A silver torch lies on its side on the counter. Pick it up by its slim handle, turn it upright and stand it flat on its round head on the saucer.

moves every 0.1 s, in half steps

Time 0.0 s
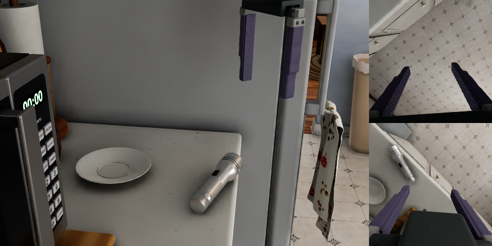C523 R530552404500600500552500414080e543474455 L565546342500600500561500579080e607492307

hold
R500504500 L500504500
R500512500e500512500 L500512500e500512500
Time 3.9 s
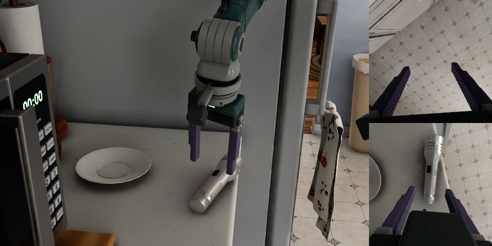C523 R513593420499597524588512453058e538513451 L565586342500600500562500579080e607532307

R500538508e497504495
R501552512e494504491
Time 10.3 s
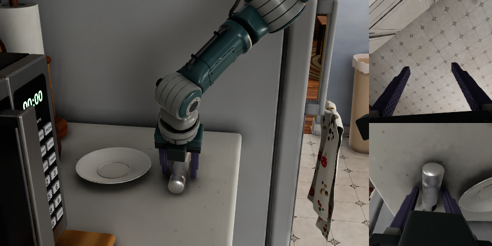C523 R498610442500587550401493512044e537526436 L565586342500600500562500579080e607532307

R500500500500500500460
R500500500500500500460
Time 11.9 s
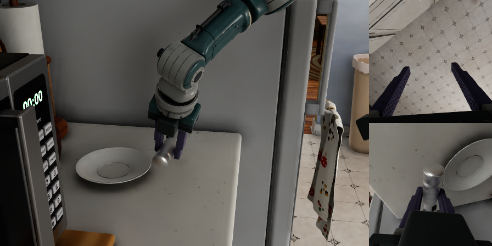C523 R493598442489586549407473525028e537520444 L565586342500600500562500579080e607532307

hold
hold
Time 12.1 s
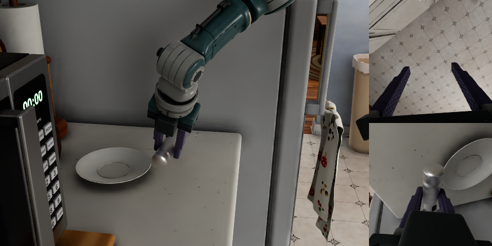C523 R492597442488586549407473525028e537520444 L565586342500600500562500579080e607532307

hold
R481476499498512517500
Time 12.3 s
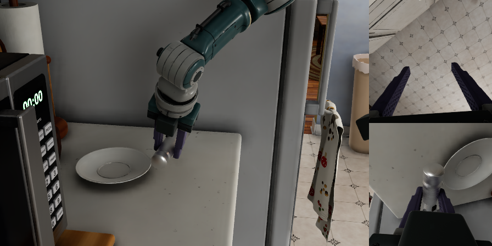C523 R492597442489586549407473525028e537520443 L565586342500600500562500579080e607532307

R462450495494522534500
R443432494489530548500
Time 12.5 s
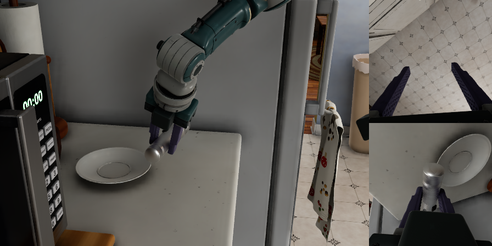C523 R489593441482585549413463532028e537518445 L565586342500600500562500579080e607532307

R436430491486534551500
R434430492483534554500
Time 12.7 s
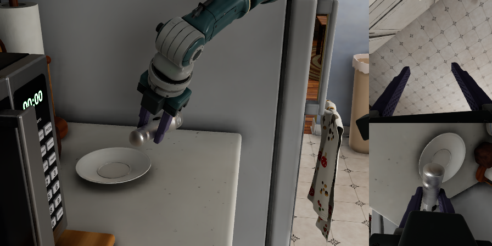C523 R483586440473584547425451544028e537516447 L565586342500600500562500579080e607532307

R434432492479534557500e498474517
R439438495475534558500
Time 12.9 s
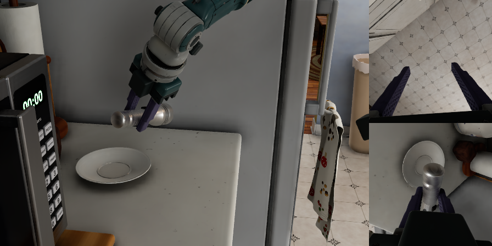C523 R476579439462581545442441556028e537513449 L565586342500600500562500579080e607532307

R443444494472532554500
R450454498470530553500
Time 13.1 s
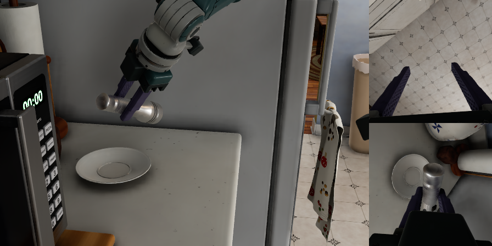C523 R470573439452577542461438568028e537511451 L565586342500600500562500579080e607532307

R455460501466530552500
R464470505463528550500
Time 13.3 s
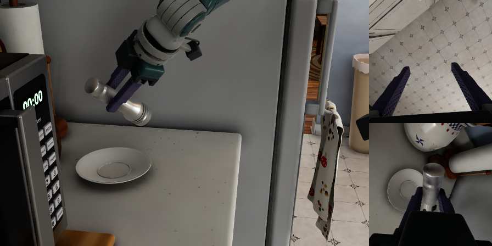C523 R465569439442572539480441578028e538510453 L565586342500600500562500579080e607532307

R471478509461526551500
R481492515459524549500
